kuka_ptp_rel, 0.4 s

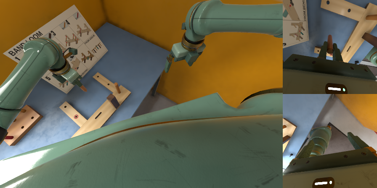R joints 82 68 -90 130 112 -102 94, 350 -258 230, -2 -1 -100, 1 -100 0, 110. L joints 46 36 -50 106 102 -135 50, 447 222 156, 3 4 -100, -78 -62 -4, 18. Torso joints 413. Base. Camera 110 4 628, 37 -13 -92, -30 -95 2

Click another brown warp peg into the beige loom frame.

R: PTP_REL {A1 -0.02, A2 -0.08, A3 -0.03, A4 0.03, A5 -0.06, A6 -0.01, A7 0.12}
L: PTP_REL {A1 5.57, A2 -15.00, A3 -4.47, A4 -12.47, A5 -2.46, A6 -1.13, A7 1.52}
L: GRIP(0.0)
